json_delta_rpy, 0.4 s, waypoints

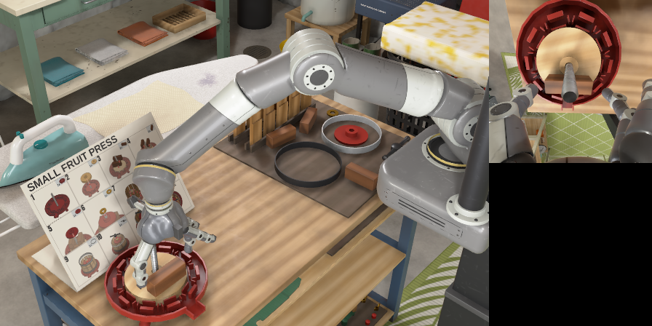R 463 531 133, 1 -2 -100, 1 -100 2, 122, tips 0 -74 176, 30 124 157, 0 71 178, -30 122 159. Base. Camera -435 1197 1266, 55 -57 -61, -72 -69 0

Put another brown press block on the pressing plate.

{"arm": {"position": {"x": -5.6, "y": -55.2, "z": 18.1}, "rotation": {"roll": 0.3, "pitch": 0.4, "yaw": 6.6}, "grip": 0.75, "thumb": {"thumb_x": 0.0, "thumb_y": 2.9, "thumb_z": 0.0}, "index": {"index_x": 0.0, "index_y": -0.1, "index_z": 0.8}, "middle": {"middle_x": 0.0, "middle_y": -6.2, "middle_z": 0.5}, "ring": {"ring_x": 0.0, "ring_y": 1.0, "ring_z": -1.5}}}
